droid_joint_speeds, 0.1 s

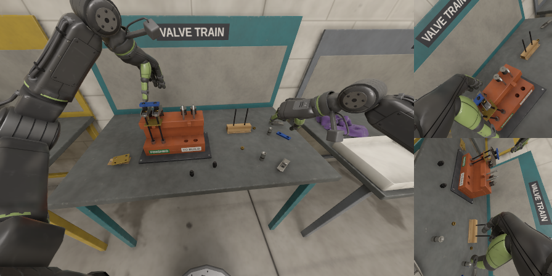R joints 90 50 -73 95 89 -57 -39, 584 -173 237, 51 -8 -86, 25 96 7, 35, tips 15 12 125, 15 80 126, 6 44 75, -10 40 66, -21 39 60. L joints 97 49 -53 92 71 -103 34, 526 287 353, 0 0 -100, -100 0 0, 96, tips 15 12 123, 21 -106 124, 4 -106 125, -13 -107 122, -28 -104 102. Torso joints 414. Base. Camera 107 17 533, 75 15 -64, 20 -98 0

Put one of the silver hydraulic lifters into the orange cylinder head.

[-0.62, 0.19, -0.13, 0.38, -0.91, 1.05, -0.39, 0.72, 0.000, 0.000, 0.000, 0.000, 0.000, 0.000, 0.000, 0.000, 0.000, 0.000, 0.000, 0.000, 0.000, 0.000, 0.000, 0.00, 0.00, 0.00, 0.00, 0.00, 0.00, 0.00, 0.00, 0.000, 0.000, 0.000, 0.000, 0.000, 0.000, 0.000, 0.000, 0.000, 0.000, 0.000, 0.000, 0.000, 0.000, 0.000, 0.000, 0.000, 0.000, 0.00]
